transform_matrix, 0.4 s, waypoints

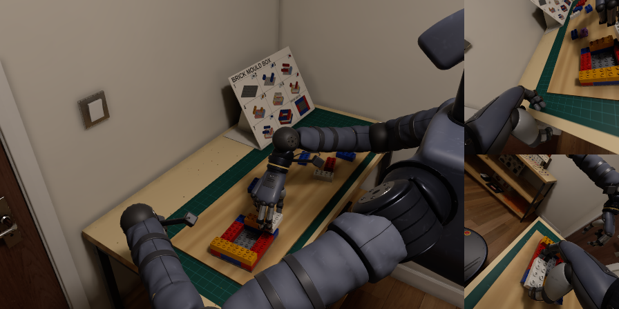R 437 53 82, 0 -1 -100, -19 98 -1, 58, tips 15 8 125, 24 81 125, 6 81 125, -10 41 57, -22 41 52. L 561 342 106, 0 0 -100, -76 65 0, 42, tips 15 -18 124, 23 -75 125, 7 -75 125, -10 -40 66, -21 -39 60. Camera -77 727 852, 58 -60 -55, -73 -68 -4
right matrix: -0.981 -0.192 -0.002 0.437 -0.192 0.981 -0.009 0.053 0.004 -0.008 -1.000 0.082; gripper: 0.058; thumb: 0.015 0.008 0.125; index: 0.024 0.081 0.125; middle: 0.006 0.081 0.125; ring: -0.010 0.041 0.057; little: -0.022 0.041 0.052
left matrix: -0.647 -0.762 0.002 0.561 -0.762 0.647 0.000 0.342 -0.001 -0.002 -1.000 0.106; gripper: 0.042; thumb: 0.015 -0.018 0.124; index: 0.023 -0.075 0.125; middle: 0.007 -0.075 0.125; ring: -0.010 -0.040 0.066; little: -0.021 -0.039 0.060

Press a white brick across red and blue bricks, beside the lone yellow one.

right matrix: -0.980 -0.198 -0.003 0.437 -0.198 0.980 0.001 0.064 0.003 0.002 -1.000 0.082; gripper: 0.043; thumb: 0.017 0.041 0.119; index: 0.022 0.063 0.122; middle: 0.005 0.065 0.121; ring: -0.010 0.042 0.056; little: -0.021 0.041 0.052
left matrix: -0.647 -0.762 0.003 0.560 -0.762 0.647 0.000 0.341 -0.001 -0.002 -1.000 0.106; middle: 0.007 -0.076 0.124; ring: -0.010 -0.040 0.065; little: -0.021 -0.039 0.059
